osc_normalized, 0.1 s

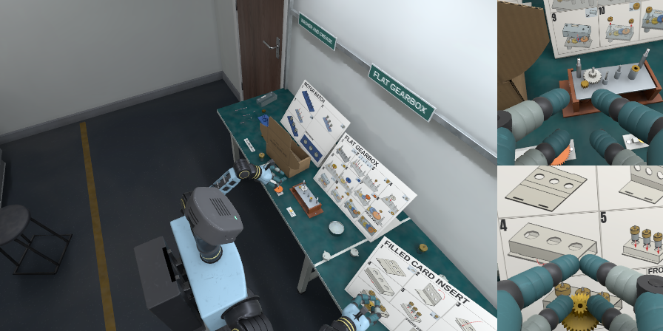R 493 -293 158, 94 17 -31, 17 -99 -1, 0, tips 19 -8 130, 19 7 131, -19 13 131, -19 -14 131. L 479 327 155, 79 -14 -60, -18 -98 0, 16, tips 19 16 131, 19 -16 131, -19 -16 131, -19 16 131. Base. Camera 30 -399 1259, 24 60 -76, 91 -42 -4

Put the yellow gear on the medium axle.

[-0.001, -0.006, -0.001, 0.005, 0.000, 0.000, 1.00, 0.000, 0.000, 0.000, 0.000, 0.000, 0.000, 0.000, 0.000, 0.000, 0.000, 0.000, 0.000, -0.001, -0.006, 0.002, 0.004, 0.000, 0.000, 0.72, 0.000, 0.000, 0.000, 0.000, 0.000, 0.000, 0.000, 0.000, 0.000, 0.000, 0.000, 0.000, 0.000, 0.065, 0.000]
